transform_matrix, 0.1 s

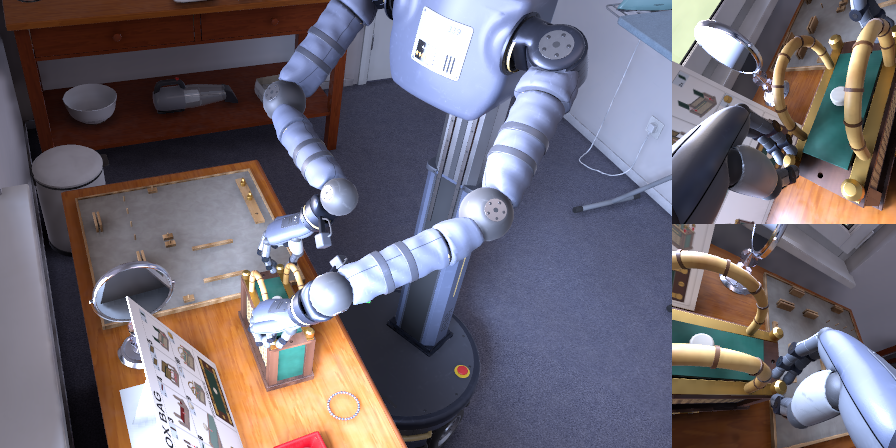R 505 -39 148, 0 0 -100, 62 -79 0, 16, tips 12 32 124, 24 61 125, 6 63 125, -10 43 56, -22 42 51. L 650 95 146, 0 0 -100, -39 92 0, 8, tips 16 -36 124, 24 -59 126, 6 -57 125, -10 -43 56, -22 -42 51. Base. Camera 1247 684 1202, -58 -46 -67, -68 73 9
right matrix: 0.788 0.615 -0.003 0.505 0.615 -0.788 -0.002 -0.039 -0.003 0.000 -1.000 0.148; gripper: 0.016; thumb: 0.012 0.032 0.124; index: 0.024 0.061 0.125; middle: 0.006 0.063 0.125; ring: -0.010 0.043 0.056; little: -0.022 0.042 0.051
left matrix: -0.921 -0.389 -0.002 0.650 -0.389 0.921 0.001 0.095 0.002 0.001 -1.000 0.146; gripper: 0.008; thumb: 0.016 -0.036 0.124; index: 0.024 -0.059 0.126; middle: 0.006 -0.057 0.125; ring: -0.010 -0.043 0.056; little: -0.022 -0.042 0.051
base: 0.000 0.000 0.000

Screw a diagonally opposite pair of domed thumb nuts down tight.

right matrix: 0.530 0.848 -0.002 0.504 0.848 -0.530 -0.003 -0.040 -0.004 -0.001 -1.000 0.148; gripper: 0.019; thumb: 0.013 0.030 0.124; index: 0.024 0.063 0.125; middle: 0.006 0.064 0.125; ring: -0.010 0.042 0.057; little: -0.021 0.041 0.051
left matrix: -0.921 -0.389 -0.004 0.650 -0.389 0.921 0.003 0.095 0.002 0.004 -1.000 0.147; gripper: 0.000; thumb: 0.017 -0.059 0.114; index: 0.021 -0.045 0.120; middle: 0.006 -0.046 0.119
base: 0.000 0.000 0.001
